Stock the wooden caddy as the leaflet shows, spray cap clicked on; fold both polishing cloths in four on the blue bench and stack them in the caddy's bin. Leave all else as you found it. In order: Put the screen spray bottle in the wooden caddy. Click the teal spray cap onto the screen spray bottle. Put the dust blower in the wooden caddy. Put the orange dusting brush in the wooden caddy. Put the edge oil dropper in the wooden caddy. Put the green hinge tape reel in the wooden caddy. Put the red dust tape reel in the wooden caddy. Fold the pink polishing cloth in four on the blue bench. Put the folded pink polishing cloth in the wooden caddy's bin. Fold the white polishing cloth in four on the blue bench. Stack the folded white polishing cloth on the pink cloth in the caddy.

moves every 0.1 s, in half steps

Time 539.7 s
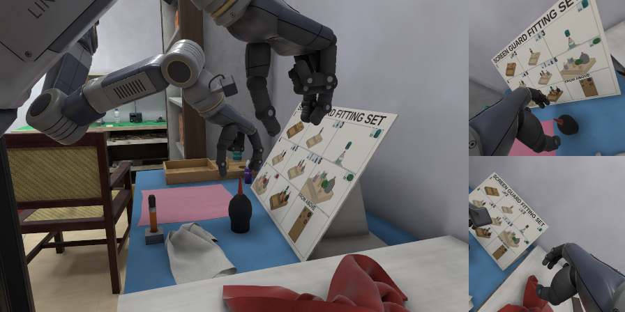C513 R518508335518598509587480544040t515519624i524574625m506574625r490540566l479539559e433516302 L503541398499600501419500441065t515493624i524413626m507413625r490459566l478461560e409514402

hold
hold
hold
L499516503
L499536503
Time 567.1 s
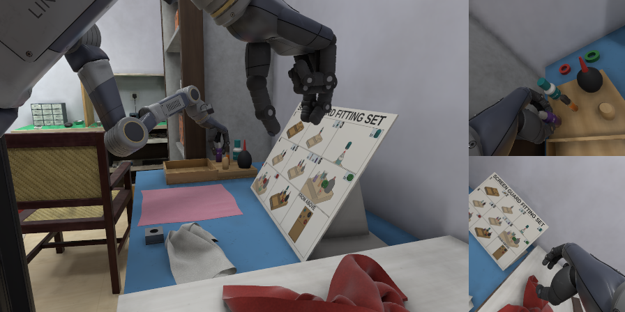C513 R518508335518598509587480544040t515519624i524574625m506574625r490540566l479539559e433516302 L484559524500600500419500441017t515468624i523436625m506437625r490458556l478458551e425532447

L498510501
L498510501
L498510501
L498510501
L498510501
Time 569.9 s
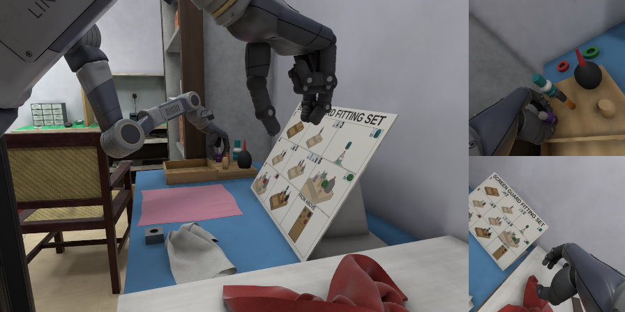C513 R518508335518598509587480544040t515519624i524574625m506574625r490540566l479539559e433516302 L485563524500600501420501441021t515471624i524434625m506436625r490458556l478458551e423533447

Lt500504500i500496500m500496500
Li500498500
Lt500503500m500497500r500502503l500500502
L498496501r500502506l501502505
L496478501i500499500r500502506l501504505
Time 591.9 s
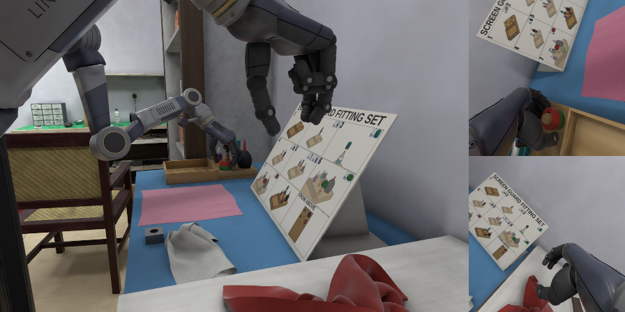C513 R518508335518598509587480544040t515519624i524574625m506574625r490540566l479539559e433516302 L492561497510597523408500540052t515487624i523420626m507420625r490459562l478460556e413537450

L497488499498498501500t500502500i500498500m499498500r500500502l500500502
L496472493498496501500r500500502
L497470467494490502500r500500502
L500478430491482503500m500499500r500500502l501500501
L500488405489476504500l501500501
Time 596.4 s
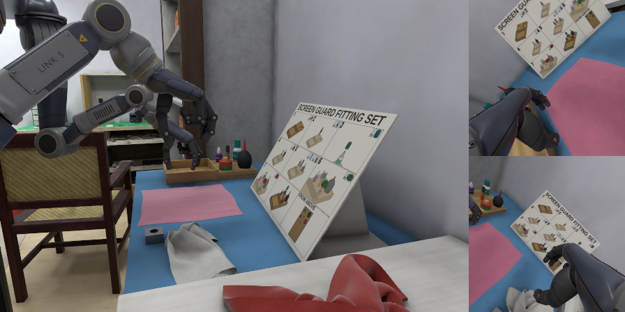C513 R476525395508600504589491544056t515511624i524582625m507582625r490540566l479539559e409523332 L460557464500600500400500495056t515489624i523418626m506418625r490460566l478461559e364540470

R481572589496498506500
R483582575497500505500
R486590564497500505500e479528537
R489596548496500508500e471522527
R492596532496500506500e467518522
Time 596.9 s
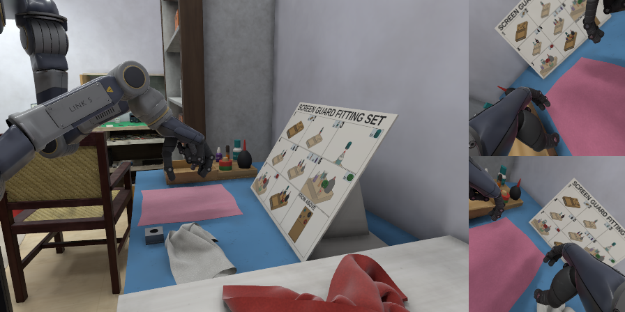C513 R473550412501600500589499545056t515511624i524582625m507582625r490540566l479539559e406531343 L460557464500600500400500496056t515489624i523418626m506418625r490460566l478461559e364540470

R495580516497500503500
R497556505499500503500
R498526501501500502500
hold
R498500501
hold
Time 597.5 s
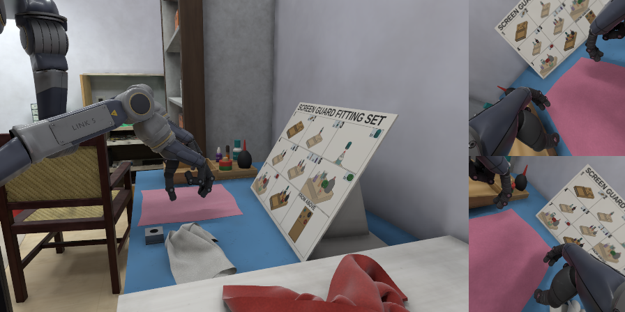C513 R472560414499600500589501545056t515511624i524582625m507582625r490540566l479539559e401532345 L460557464500600500400500496056t515489624i523418626m506418625r490460566l478461559e364540470

hold
hold
L500498500
L501494497499500498500
L503492497
L503492497499500498500e506500506
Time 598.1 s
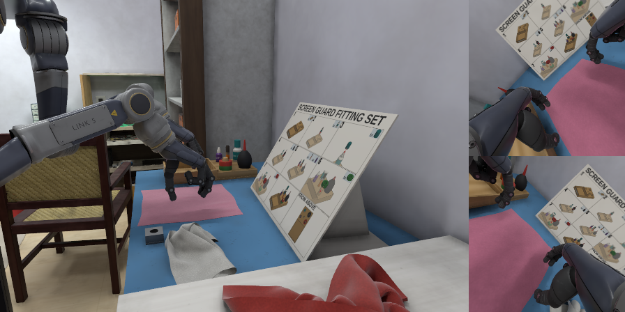C513 R472560414499600500589501545056t515511624i524582625m507582625r490540566l479539559e401532345 L461555463501600499400501496056t515489624i523418626m506418625r490460566l478461559e365540469

L505492496499500496500e506502513
L507490496497500497500e508500510
L507488496497500497500e511500507
L507486496499500496500e510500509
L509486495499500496500e511500513
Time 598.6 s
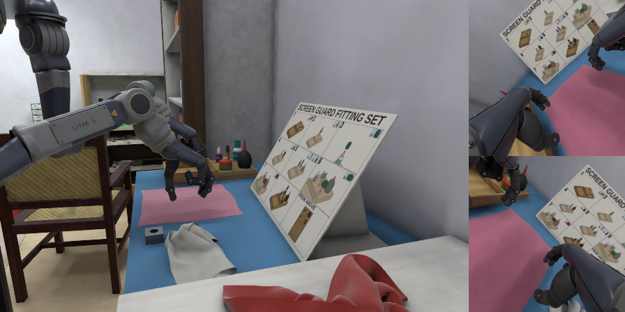C513 R472560414499600500589501545056t515511624i524582625m507582625r490540566l479539559e401532345 L463553462504600498400504496056t515489624i523418626m506418625r490460566l478461559e367540472

L509486497499500496500e511500513
L508488497499500496500e510500516
L506490498499500496500e508500518
L504492501499500496500e506500519
L503494501e507500521
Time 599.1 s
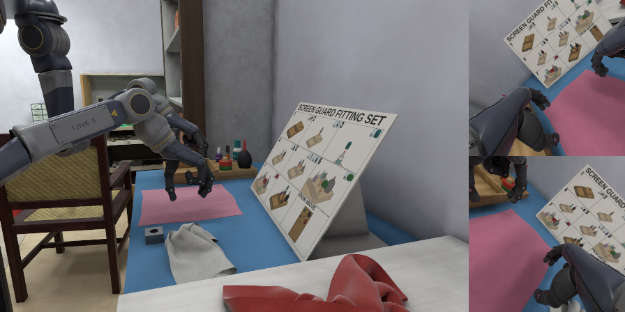C513 R472560414499600500589501545056t515511624i524582625m507582625r490540566l479539559e401532345 L466550462507600497400507495056t515489624i523418626m506418625r490460566l478461559e370540477

L501496502501500497500e505500521
L497500503e503498522
L495502504e502498525
L493506504501500502500e502498525
L491510505501500504500e501498523
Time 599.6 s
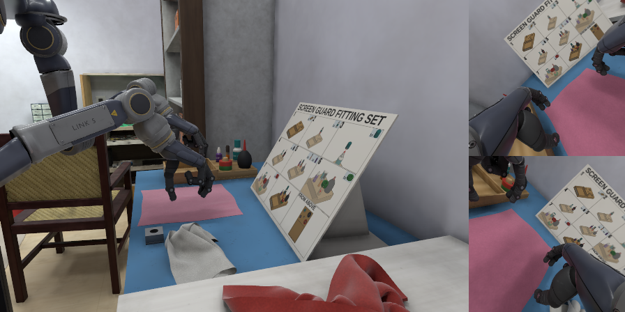C513 R472560414499600500589501545056t515511624i524582625m507582625r490540566l479539559e401532345 L465551463507600498400507495056t515489624i523418626m506418625r490460566l478461559e370539483

L491512505e499498522
L489512506501500504500e497498522
L487512504e494496521
L485514505501500504500e494498519
L485516505501500504500e493498517
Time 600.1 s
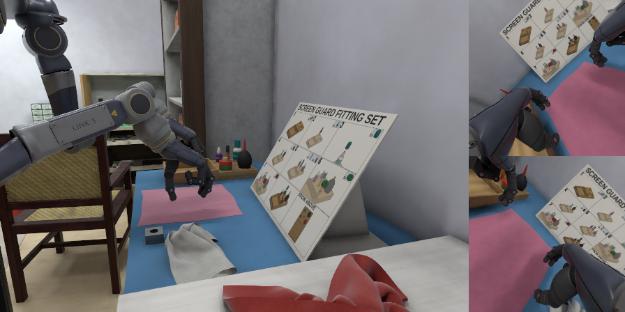C513 R472560414499600500589501545056t515511624i524582625m507582625r490540566l479539559e401532345 L462555464503600499400503495056t515489624i523418626m506418625r490460566l478461559e369539489

L485514505501500504500e495498516
L486514503501500504500e496498514
L488512502501500504500e498498511
L488510502499500504500e497498509
L490506501e498498507
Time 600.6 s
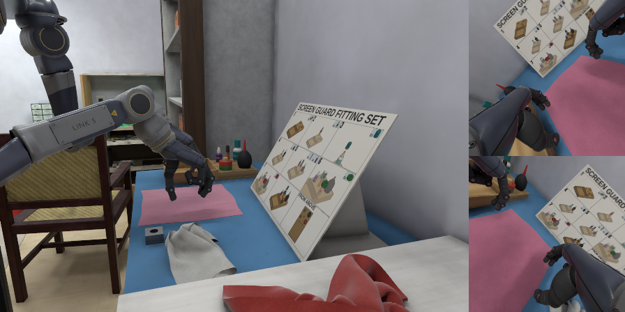C513 R472560414499600500589501545056t515511624i524582625m507582625r490540566l479539559e401533345 L459559465500600500400500495056t515489624i523418626m506418625r490460566l478461559e367539492

L494504502e499498504
hold
hold
hold
Le506496511
Le511490532
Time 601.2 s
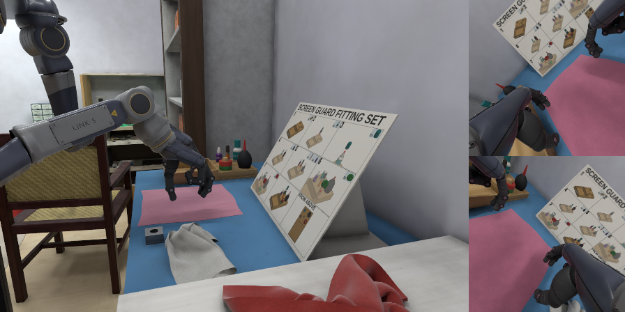C513 R472560414499600500589501545056t515511624i524582625m507582625r490540566l479539559e401532345 L459559465499600500400499495056t515489624i523418626m506418625r490460566l478461559e367538493

Le519484551
Le525478561
Le529472566
Le533466567
L497498499e535460566
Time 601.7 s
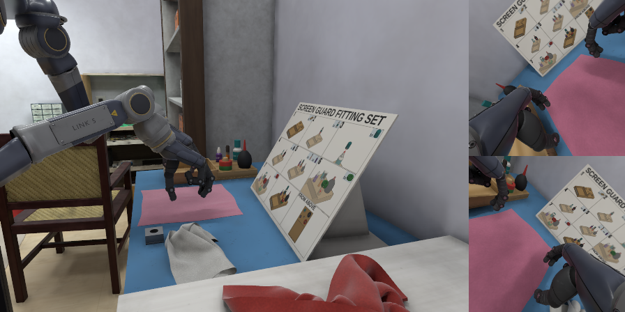C513 R472560414499600500589501545056t515511624i524582625m507582625r490540566l479539559e401533345 L459559465500600500400500495056t515489624i523418626m506418625r490460566l478461559e373532510

L497498499500500500500e538454563
Le541450560
Le542446556
Le544440550
Le542440543
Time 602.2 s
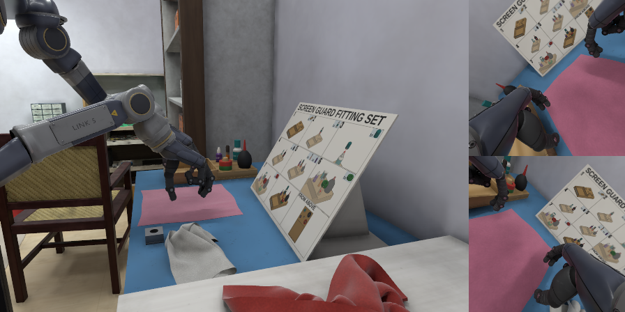C513 R472560414499600500589501545056t515511624i524582625m507582625r490540566l479539559e401532345 L459559465500600500400500495056t515489624i523418626m506418625r490460566l478461559e384518526

Le527460525
hold
hold
R497522497 L496526499
R496548493500498500500 L493552498501498502500
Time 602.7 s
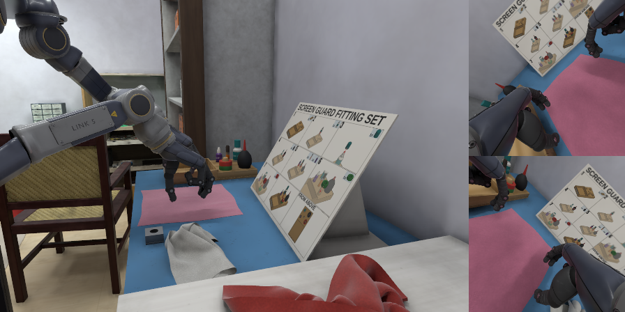C513 R472562414499600500589501545056t515511624i524582625m507582625r490540566l479539559e400532344 L458561465499600500400499495056t515489624i523418626m506418625r490460566l478461559e386513528

R496554493 L495560497
R497548497 L497554499e491514492
R497534499 L497536499e495506497
R498518501 L498518501
R498508501 L496510499
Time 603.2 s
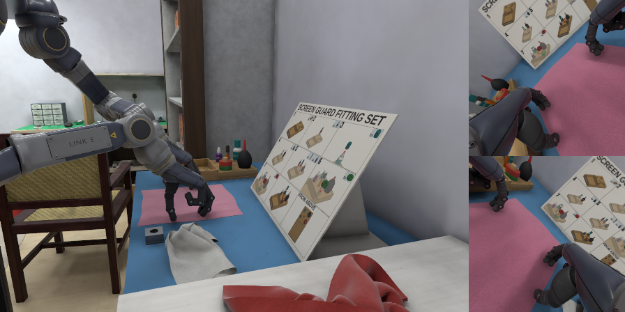C513 R472573413500600500589500546055t515511624i524581625m506581625r490540566l479539559e397532343 L458573465499600500400499494055t515489624i523419625m506418625r490460566l478461559e384517526

R497510499 L496510499
Ri500501500 L498510501501500502500
hold
Rm500501501 Li501499500
Lm501499501
Rt500501501 Li501500500
R500506500t500506500i500498500m500498500r500500499 L500508500t500495500i500502500m500502500
R501504502t501510500i500495500m500496500r500500497l500500498 L502506499t500490500i500505500m500504500r500500497l501499498
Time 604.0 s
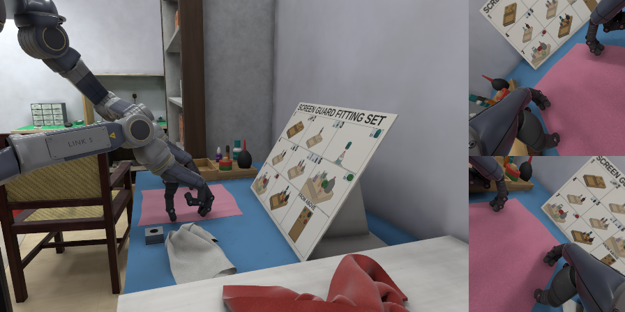C513 R472573413500600500589500546055t515512624i523582625m506582625r490540566l479539559e397532343 L458573465500600500400500494055t515489624i524419625m507419625r490460566l478461559e384517526

R503504503t501512499i500494500m500495500 L502506499t500487499i499505500m500505500l501499497
R503504503t501512499m500495500r500500497l501500497 L502506499i500505500m500505500r500500497
R503504501t501511499i500494500m500495500r500500497 L502506499t501489499i500506500m500505500r500500497l501499498
R503504501t500509499i500494500m500494500l501501497 L502506499t501493499i500506499m500506499l501500498
R501504502t500507499i500494499m500494499r500500497 L500506500t500494499i500507499m500506499r500500497l500500498
